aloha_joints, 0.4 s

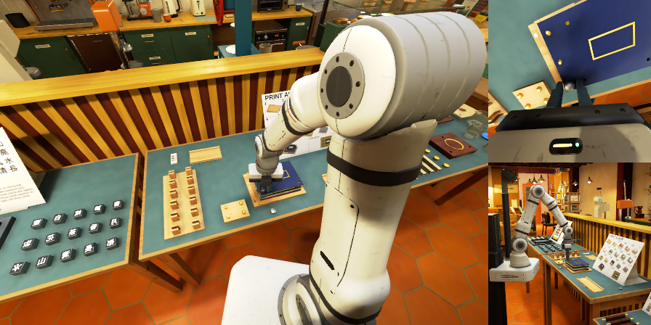R joints -24 16 132 0 32 -166, 401 153 65, 0 0 -100, 18 -98 0, 26. Torso joints 466. Base. Head 9 49. Camera 1 162 667, 65 10 -75, 16 -99 0
[-0.422, 0.280, 2.306, -0.002, 0.560, -2.901, 0.23, 0.466, 0.000, 0.000, 0.000, 0.156, 0.855]

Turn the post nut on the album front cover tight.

[-0.422, 0.279, 2.306, -0.001, 0.559, -2.911, 0.00, 0.466, 0.000, 0.000, 0.000, 0.155, 0.855]
